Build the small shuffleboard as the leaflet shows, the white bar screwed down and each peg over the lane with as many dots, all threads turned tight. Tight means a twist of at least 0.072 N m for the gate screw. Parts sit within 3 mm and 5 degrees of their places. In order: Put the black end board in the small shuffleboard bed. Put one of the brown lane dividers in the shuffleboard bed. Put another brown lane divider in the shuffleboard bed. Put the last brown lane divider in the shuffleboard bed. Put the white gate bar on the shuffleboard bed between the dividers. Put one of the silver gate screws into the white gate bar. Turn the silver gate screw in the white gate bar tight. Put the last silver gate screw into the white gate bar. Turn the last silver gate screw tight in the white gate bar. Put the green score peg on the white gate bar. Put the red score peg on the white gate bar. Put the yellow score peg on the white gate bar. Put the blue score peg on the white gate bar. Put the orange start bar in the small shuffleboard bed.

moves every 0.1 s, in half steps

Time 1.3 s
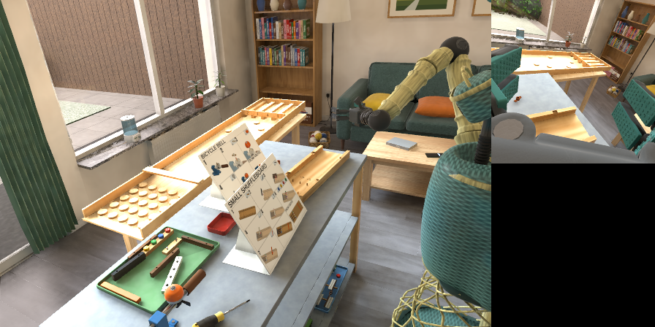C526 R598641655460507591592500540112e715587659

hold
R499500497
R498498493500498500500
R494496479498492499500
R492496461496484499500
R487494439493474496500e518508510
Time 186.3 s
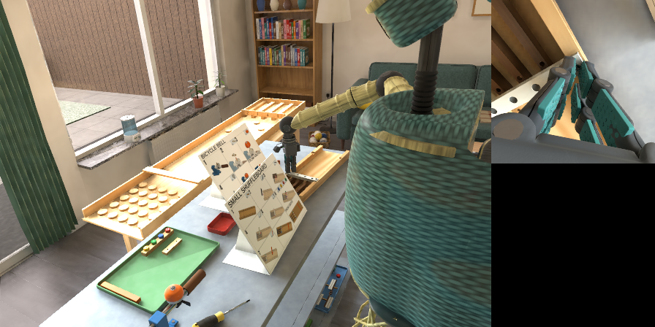C526 R537716664501600500497500600007e637608621

R494500485500598500500
R494500487500596500500
R491500489500596500500
R489500490500594500500
R488500492500596500500
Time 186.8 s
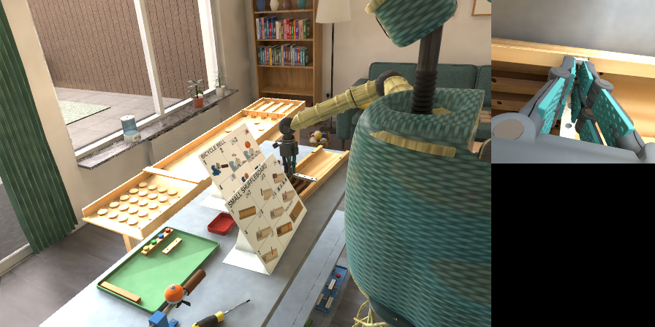C526 R535716660501600499578500563007e637608621

R485500493499598502500e497504501
R485500495499600502500
R485500499500600500500
R485500501502600501500
R486500504502600501500
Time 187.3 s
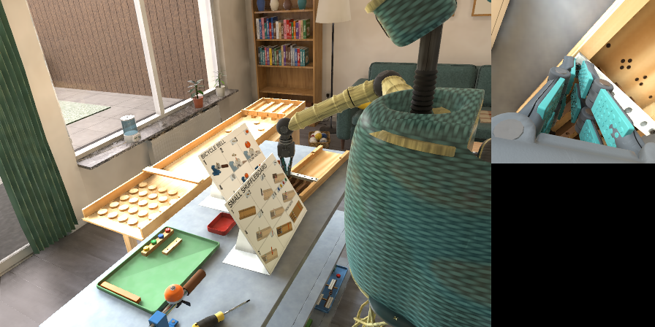C526 R532716660499600499596501473007e635607622

R487500506500600500500
R489500509500600500500e491502501
R492500510503600499500e491504501
R494500513503602499500e491500501
R496500513503600499500e494498500
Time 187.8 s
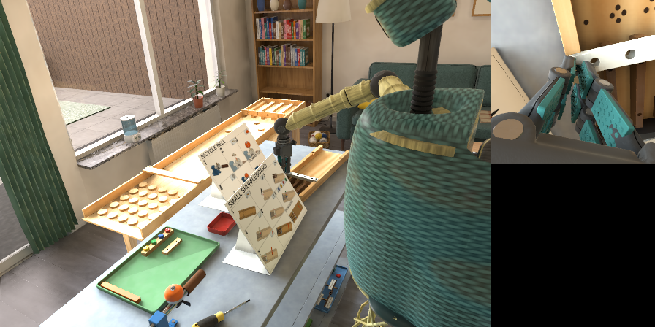C526 R529716662499600500532500405007e631607622

R498500512503592499500
R500500506501558498500
R501498503500520500500
hold
hold
R501498498
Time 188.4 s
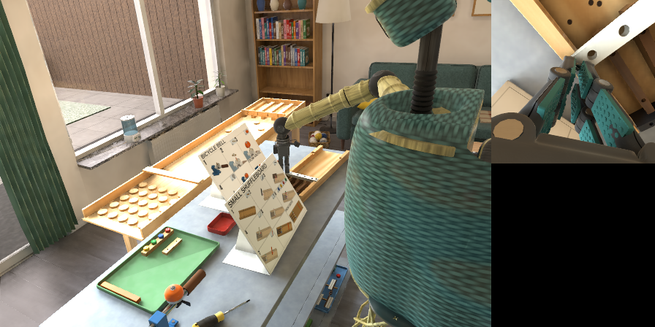C526 R529716664499600500497500400007e630607622

hold
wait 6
R501498498500500500510
R501498498500500500509
hold
hold
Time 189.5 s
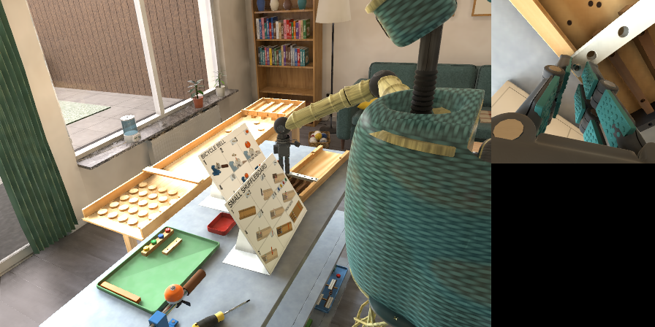C526 R529715664499600500497500400016e630607622

R499500497500490500500
R500498494500452500500
R502498488500416500500
R504498487500402500500
R506498487499402502500
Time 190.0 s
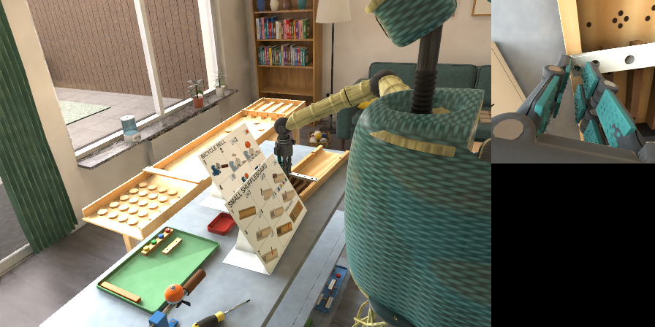C526 R529715662499600500549500413016e631607622

R508498488499400502500
R510498489500400500500e518506497
R511500493500400500500
R512500496499400502500
R513498498499400502500
